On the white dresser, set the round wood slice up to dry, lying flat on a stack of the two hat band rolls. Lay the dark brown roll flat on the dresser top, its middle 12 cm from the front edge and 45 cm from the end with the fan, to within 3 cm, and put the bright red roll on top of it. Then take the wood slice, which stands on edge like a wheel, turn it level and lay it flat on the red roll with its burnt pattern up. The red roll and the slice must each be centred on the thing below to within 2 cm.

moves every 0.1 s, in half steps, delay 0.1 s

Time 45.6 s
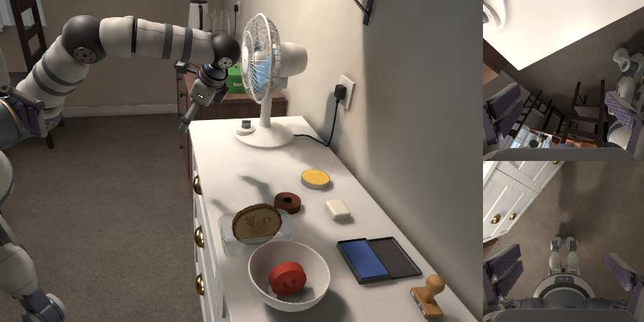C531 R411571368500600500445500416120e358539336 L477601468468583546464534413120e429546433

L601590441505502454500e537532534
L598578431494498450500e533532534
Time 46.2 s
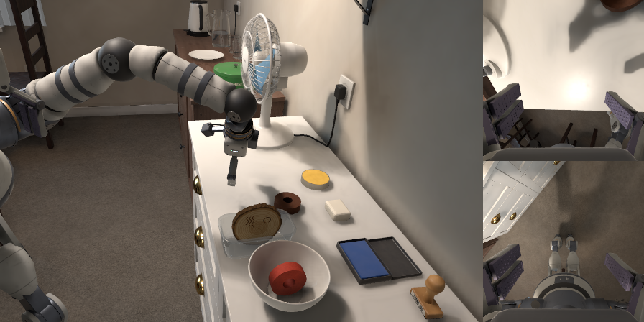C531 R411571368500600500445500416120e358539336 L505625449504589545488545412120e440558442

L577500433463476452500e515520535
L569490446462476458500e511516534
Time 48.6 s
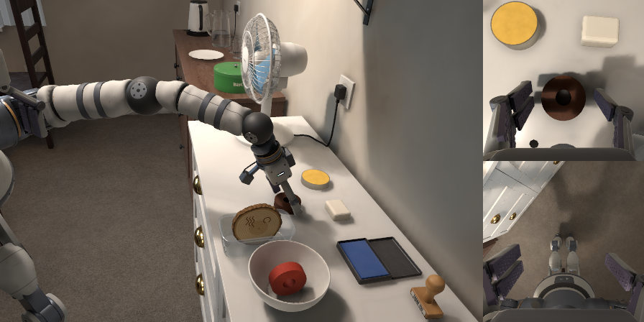C531 R411571368500600500445500416120e358539336 L537638433542590513530500405094e449579448

hold
hold
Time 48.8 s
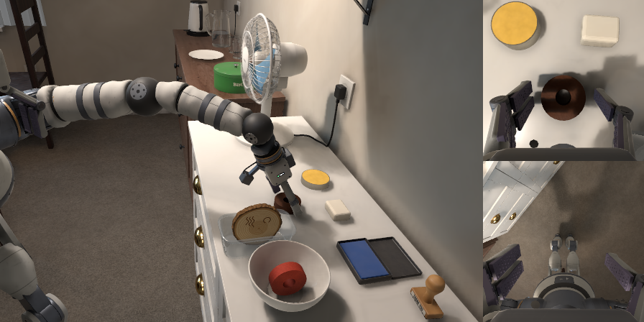C531 R411571368500600500445500416120e358539336 L537638433542590514530501405094e449580447

L500500500
hold
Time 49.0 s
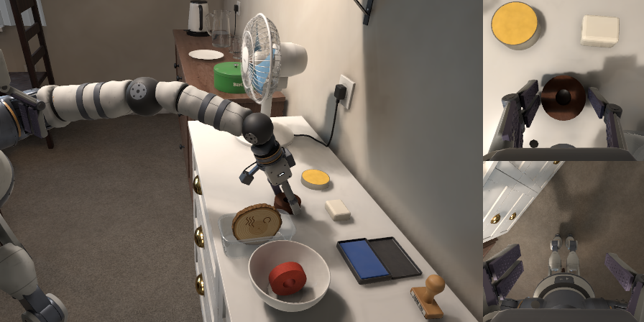C531 R411571368500600500445500416120e358539336 L537638433542590514530501405066e449579447

hold
hold
L500492500
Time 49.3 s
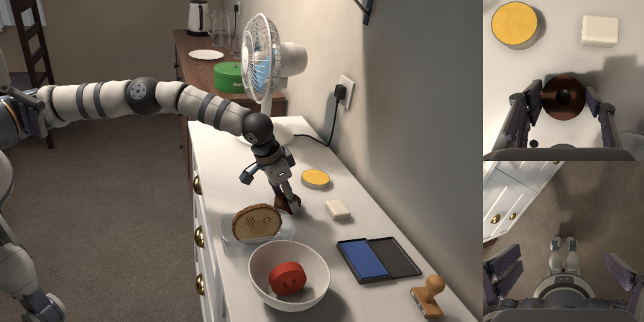C531 R411571368500600500445500416120e358539336 L537638433542590514530501405065e449579447

L500482500
L500468500
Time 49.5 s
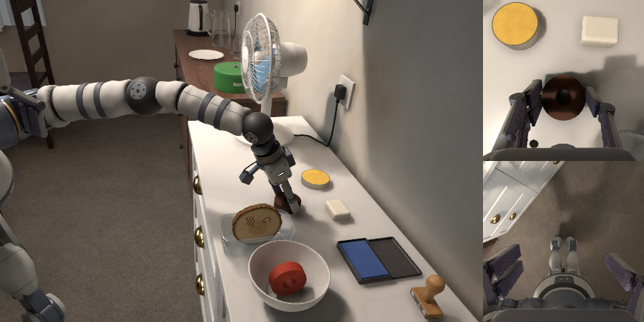C531 R411571368500600500445500416120e358539336 L537637433542590514530501405065e449579447

L500464500
L500466500
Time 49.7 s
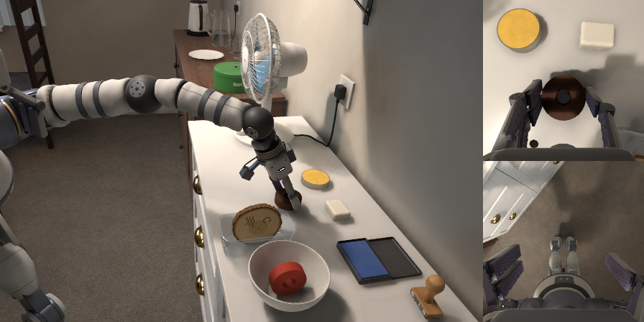C531 R411571368500600500445500416120e358539336 L537634433542590514530500405065e449578447

L500474498
L500486498
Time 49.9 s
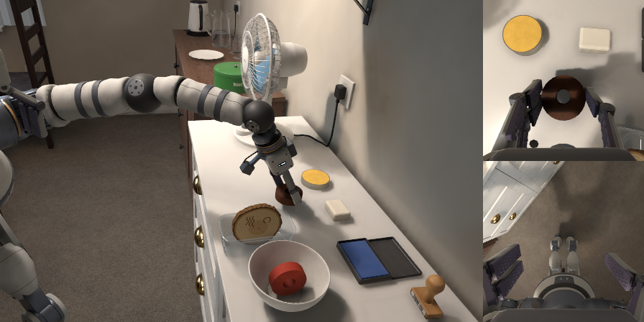C531 R411571368500600500445500416120e358539336 L537630433542590514530500405065e449577447

L500494500
hold
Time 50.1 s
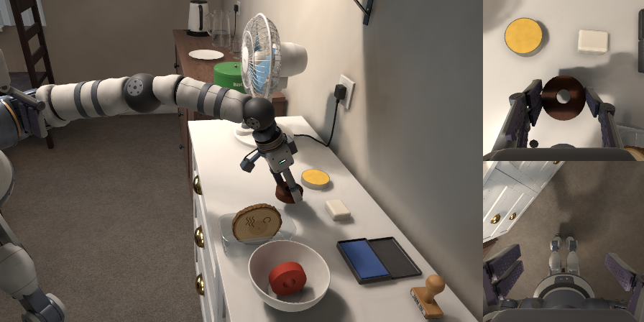C531 R411571368500600500445500416120e358539336 L537629433542590514530500405065e449577446

hold
hold
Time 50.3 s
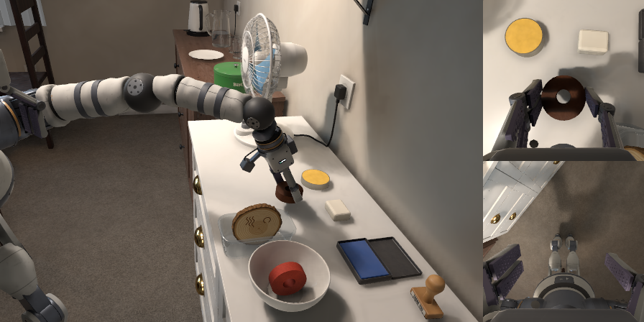C531 R411571368500600500445500416120e358539336 L537629433542590514530501405065e449577446

L489500508500508500500
L475500518500516500500
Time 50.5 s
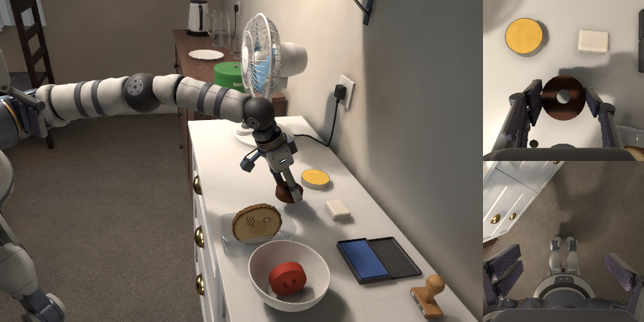C531 R411571368500600500445500416120e358539336 L537629433542590514530501405065e449577446

L454500533498528500500
L441500541498534502500e469446621
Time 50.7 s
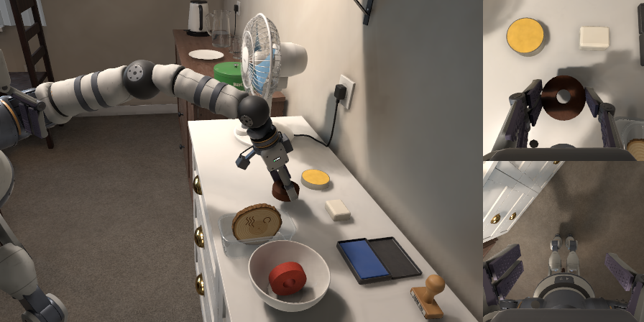C531 R411571368500600500445500416120e358539336 L534629436543589511523501403065e448571452

L432502544497538504500
L432502544499540504500
